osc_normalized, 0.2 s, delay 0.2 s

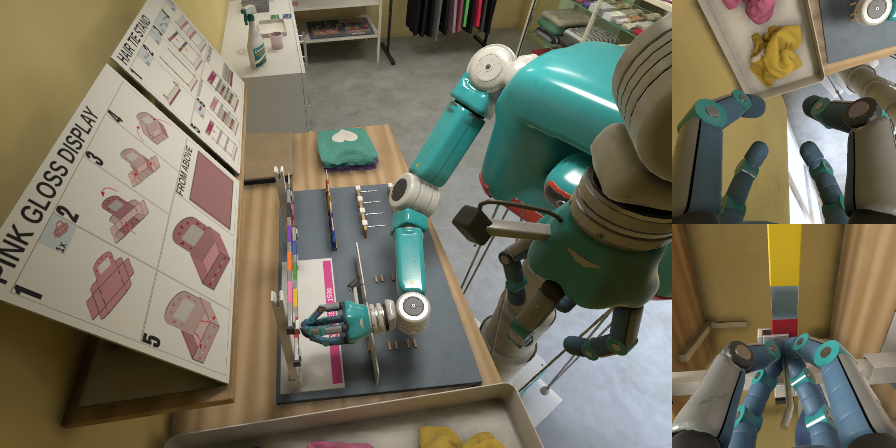R 597 -174 159, 87 -49 -9, 29 65 -71, 0, tips 0 -7 123, 7 0 123, 0 6 124, -6 0 123. L 503 141 552, 0 0 -100, 0 -100 0, 42, tips 0 28 123, 28 0 123, 0 -28 123, -28 0 123. Base. Camera 750 185 861, -37 -58 -72, -82 57 -3

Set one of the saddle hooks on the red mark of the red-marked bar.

[0.000, 0.000, 0.000, 0.000, 0.000, 0.000, 1.00, 0.000, 0.000, 0.000, 0.000, 0.000, 0.000, 0.000, 0.000, 0.000, 0.000, 0.000, 0.000, 0.000, 0.000, 0.000, 0.000, 0.000, 0.000, 0.33, 0.000, 0.000, 0.000, 0.000, 0.000, 0.000, 0.000, 0.000, 0.000, 0.000, 0.000, 0.000, 0.000, 0.000, 0.000]
